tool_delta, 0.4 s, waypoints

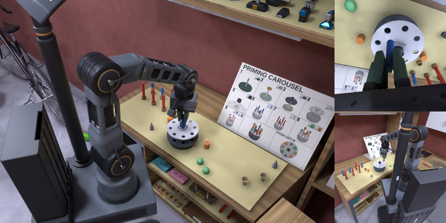R 51 737 854, -1 100 0, -96 -1 30, 12. Base. Camera 922, -1 64 77, 100 2 0

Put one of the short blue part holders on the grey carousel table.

R506496530500501500488 B500500500
